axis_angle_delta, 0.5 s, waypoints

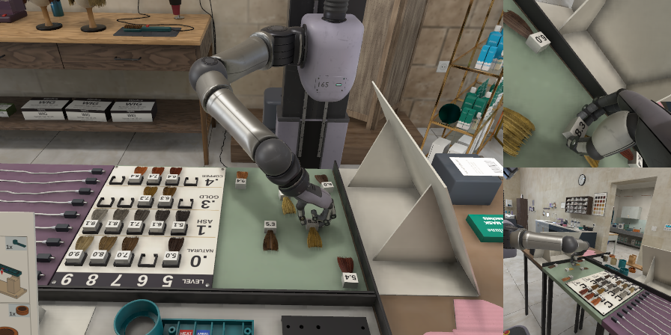R 529 -87 880, 0 0 -100, -1 100 0, 24, tips 13 20 105, 20 56 106, 6 57 106, -8 34 55. Base. Camera 1108 -225 1433, -82 0 -58, -1 100 1

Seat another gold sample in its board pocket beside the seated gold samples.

position: 0.0 0.0 -0.2; gripper: 0.8; thumb: 0.1 0.8 -0.2; index: 0.0 -0.1 -0.1; middle: -0.1 -0.4 -0.2; ring: 0.0 0.1 -0.5
base: 0.0 0.0 0.0
